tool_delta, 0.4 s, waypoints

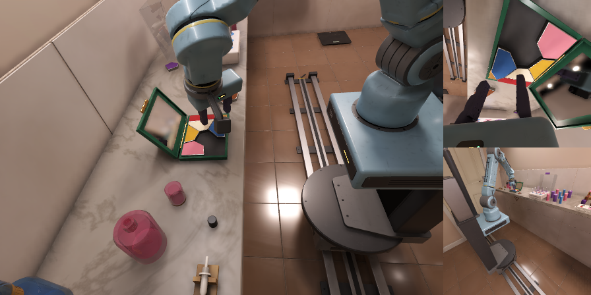R -73 326 386, -12 98 17, -83 0 -56, 49. Base. Camera 1261, -9 74 67, 99 12 0

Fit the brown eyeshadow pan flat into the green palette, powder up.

R478461496489510441508 B500500500
